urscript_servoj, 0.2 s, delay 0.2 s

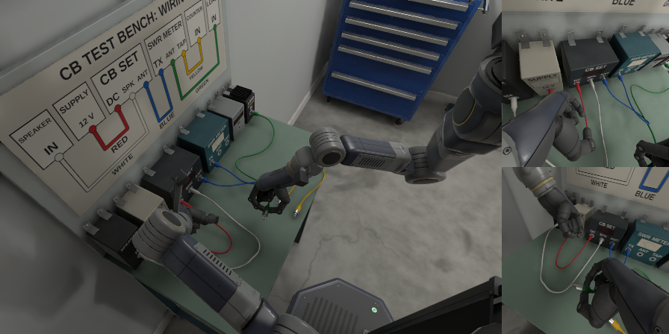R joints 76 21 -102 114 26 -69 37, 403 -52 933, -13 42 -90, 99 10 -9, 2, tips 18 34 106, 20 57 107, 7 45 63, -10 43 56, -22 41 51. L joints 0 33 -8 75 33 -91 29, 522 32 950, -42 -58 -69, -88 8 47, 11, tips 17 -28 106, 18 -66 108, 6 -44 74, -10 -40 66, -22 -39 60. Torso joints 670. Base. Camera 270 278 1602, 29 -53 -80, -88 -47 -1
servoj([1.3347, 0.3721, -1.7780, 1.9933, 0.4500, -1.2025, 0.6483]) # right
rq_move(250) # right
set_thumb([0.018, 0.034, 0.106]) # right
set_index([0.020, 0.057, 0.107]) # right
set_middle([0.007, 0.045, 0.063]) # right
set_ring([-0.010, 0.043, 0.056]) # right
set_little([-0.022, 0.041, 0.051]) # right
servoj([0.0032, 0.5818, -0.1372, 1.3067, 0.5810, -1.5822, 0.4982]) # left
rq_move(225) # left
set_thumb([0.017, -0.028, 0.106]) # left
set_index([0.018, -0.066, 0.108]) # left
set_middle([0.006, -0.044, 0.074]) # left
set_ring([-0.010, -0.040, 0.066]) # left
set_little([-0.022, -0.039, 0.060]) # left
set_torso([0.670])
set_base([0.000, 0.000, 0.0000])

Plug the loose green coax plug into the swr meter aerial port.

servoj([1.1284, 0.2928, -1.5174, 2.0089, 0.2641, -1.3790, 0.8813]) # right
rq_move(255) # right
set_thumb([0.019, 0.044, 0.101]) # right
set_index([0.021, 0.047, 0.102]) # right
set_little([-0.021, 0.041, 0.051]) # right
set_ring([-0.010, -0.040, 0.065]) # left
set_little([-0.021, -0.039, 0.060]) # left
set_base([0.000, 0.000, -0.0002])
